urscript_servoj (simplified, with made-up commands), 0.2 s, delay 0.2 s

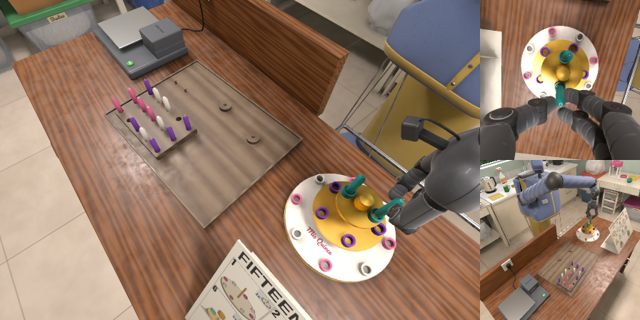R joints 121 1 -106 104 -68 29 -1, 607 202 225, -3 -2 -100, -97 -24 3, 3, tips 0 -16 176, 15 13 178, -15 7 176. Torso joints 575. Camera 898 178 594, -26 -43 -86, -85 52 0
servoj([2.1184, 0.0163, -1.8518, 1.8091, -1.1887, 0.4974, -0.0124])
rq_move(250)
set_thumb([0.000, -0.016, 0.176])
set_index([0.015, 0.013, 0.178])
set_middle([-0.015, 0.007, 0.176])
set_torso([0.575])

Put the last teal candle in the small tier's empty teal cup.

servoj([2.0991, 0.0135, -1.8611, 1.8139, -1.1815, 0.4743, -0.0070])
rq_move(255)
set_thumb([0.000, -0.011, 0.175])
set_index([0.015, 0.005, 0.175])
